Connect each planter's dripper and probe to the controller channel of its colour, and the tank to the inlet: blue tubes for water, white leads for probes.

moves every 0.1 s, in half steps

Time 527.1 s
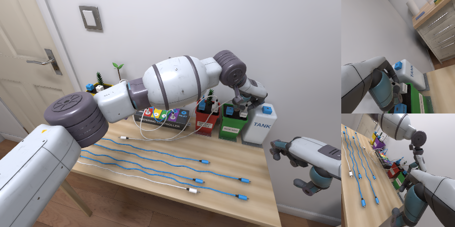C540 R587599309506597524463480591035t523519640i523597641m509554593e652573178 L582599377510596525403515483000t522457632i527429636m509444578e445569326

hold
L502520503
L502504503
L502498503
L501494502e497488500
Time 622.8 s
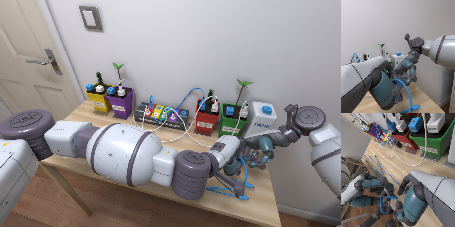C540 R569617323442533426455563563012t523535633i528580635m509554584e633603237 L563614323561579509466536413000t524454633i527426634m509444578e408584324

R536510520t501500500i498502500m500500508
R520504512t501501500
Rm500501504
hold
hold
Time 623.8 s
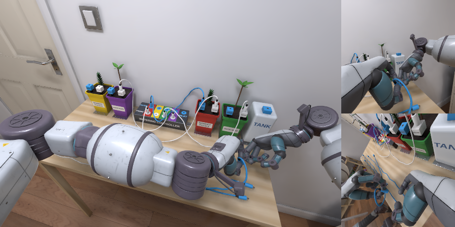C540 R579616322442533426456563564013t524534633i526582635m509554593e635601235 L563614323561579509466536413000t524454633i527426634m509444578e408584324

R521490484 Li500506497
R511496491
Lt502493496
hold
hold
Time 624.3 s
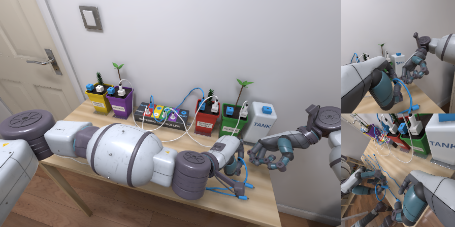C540 R582615320442533426456563564013t524534633i526582635m509554593e636601232 L563614323561579509466536413000t525455632i527426634m509444578e408584324

R502494499508498494500t500496500i499504500 L503488510505510509500
R505488496519498488500t500492500i499507500e514482482 L506474524508520519500
R505478494529498482500t500489502i499510501e521472471 L505456536512532529500t501492496i501507497
R505478491537496479500t497489507i498511507e525472463 L505448542514538535500t501490495i501509496
R504476489540496476500t497493505i498508506 L506440546515542536500t502488494i502511495
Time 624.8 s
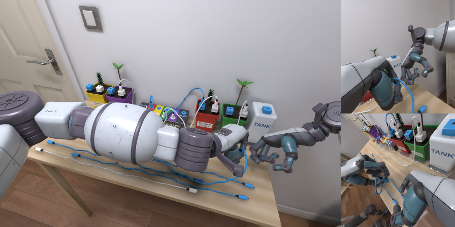C540 R583612319448552432461556573029t524524636i524592637m509554593e639596228 L564607329547588505444535425000t524455632i527426634m509444578e408565324

R504478489540496476500 L507442548514544537500t502486493i502512494e519356488
R505476491541496478500t499498502 L508446549515546536500t503484491i503514493e526366482
R505476491541496478500t500499501 L508450549516548531500t503482490i503516492e534380479
R504482489537496479500 L505460549515546526500e531422484
R503478490535496480500t502500500 L505458549513544520500t503481490i503517492e528464493
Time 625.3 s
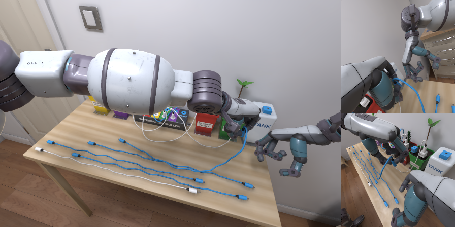C540 R585608318464581455467534588035t522520640i523596641m509554593e645591217 L564595342522597505412522458000t524454632i527426634m509444578e415535320

R503484490532496480500 L502472549512546519500e526526510
R504484489534496479500 L505476552512550516500e529568521
R504484489535496480500 L503480556513552513500e538586526
R503482488538496481500 L503482559511556511500e550576519
R505480486540496479500 L504482560512558509500e563552512
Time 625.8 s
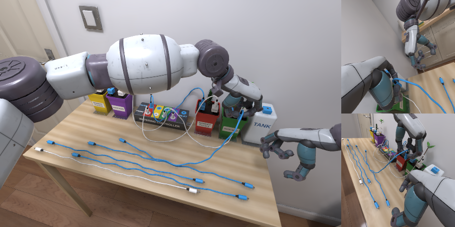C540 R586604316482597481468512594035t523520640i523596641m509554593e649587204 L565589356512599509401512501000t524454633i528426635m509444578e424549325

R503482485540496476500 L505486562511558507500
R505486486538496478500 L507496571511556507500
R503486488537496479500 L511510583509550505500
R504488489534496481500 L515524585509542505500
R503490490529496485500 L514534573506524505500e596508486
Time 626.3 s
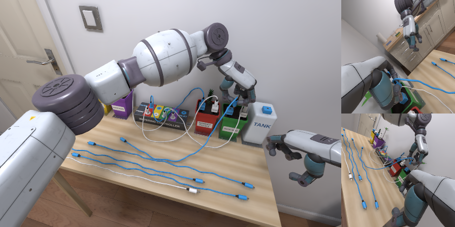C540 R588600314501599514464488593035t523520640i523596641m509554593e651583189 L567589374513599510412507546000t524454633i528426635m509444578e447558325

R502492493521498488500 L512534554e566504487
L505522529e533502494
R499498498504500499500 Le509500498
L500500503i502518491
Lt502485492i501514493m500500499
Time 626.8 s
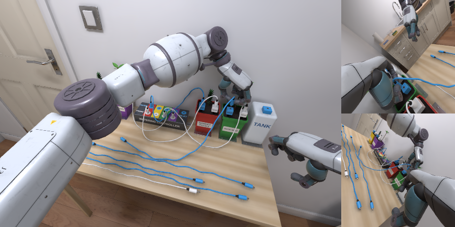C540 R588599314506597524463480591035t523520640i523596641m509554593e652581183 L568593381512599511413505550000t524454633i528426635m509444578e456558323

Lt502489495i501511495m500500498
Lt501491496i501508497m500500499
hold
L499502498m500500501
L498506497
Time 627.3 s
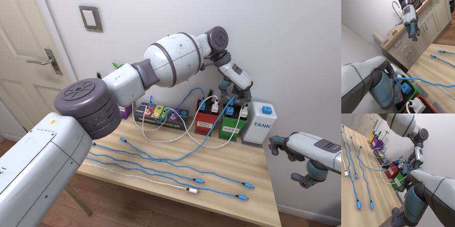C540 R589599314506597524463480591035t523520640i523596641m509554593e652581183 L568593381512599512413505549000t524454633i527426635m509444577e456558323

L498512497
L498514497
L499514498
L500512500
L500510500
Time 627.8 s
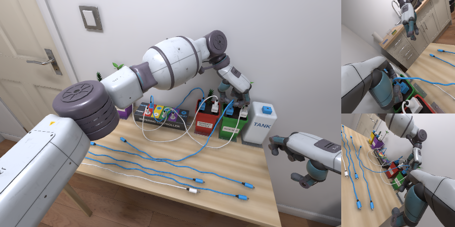C540 R589599314506597524463480591035t523520640i523596641m509554593e652581183 L568596381512599512413505549000t524454633i527426635m509444578e454560324

hold
L500506500t502489495i502510495m500500501
Lt502487494i502512494
Lt503485492i503514493
Lt503483491i503516492
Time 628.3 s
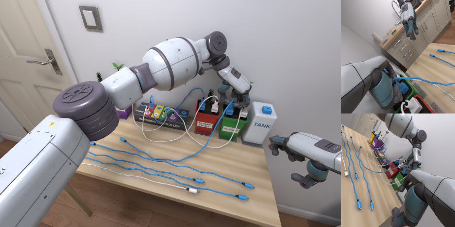C540 R589599314506597524463480591035t523520640i523596641m509554593e652581183 L568596380512599512413505549000t524454633i527426635m509444579e454561324

Lt503481490i503517491
Lt503480489i503518490
Lt504480489
hold
hold
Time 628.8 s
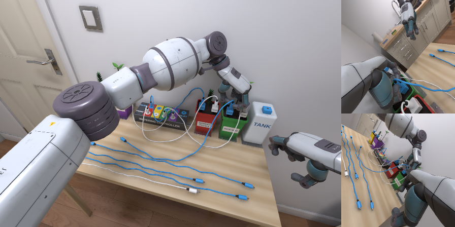C540 R589599314506597524463480591035t523520640i523596641m509554593e652581183 L568597381512599512413505549000t522453632i536427635m509444579e454561324

hold
hold
hold
hold
hold
